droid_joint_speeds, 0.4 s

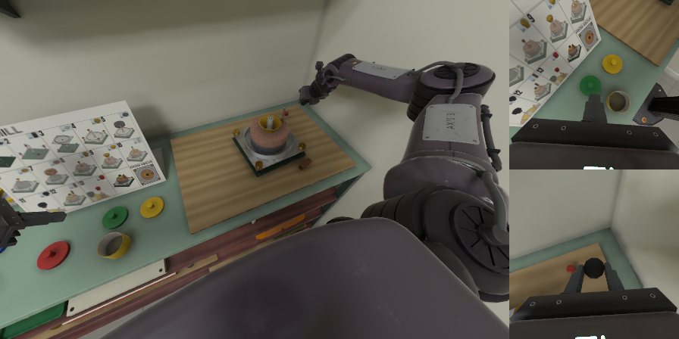R joints 102 64 -121 63 -36 -1 -66, 667 -586 968, 61 -21 -76, -33 -94 0, 38. L joints 128 83 -126 105 -66 22 -123, 482 340 1017, 25 -43 -87, -87 -50 0, 0. Torso joints 737. Base. Head -27 54. Camera 120 -34 1437, 51 -27 -82, -46 -89 0

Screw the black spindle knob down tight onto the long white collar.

[0.53, 0.24, 0.20, 0.53, -0.64, -0.19, -0.07, 0.75, 0.00, -0.01, 0.00, 0.00, 0.00, 0.00, 0.00, 1.00, 0.000, 0.000, 0.000, 0.000, 0.00, 0.00]
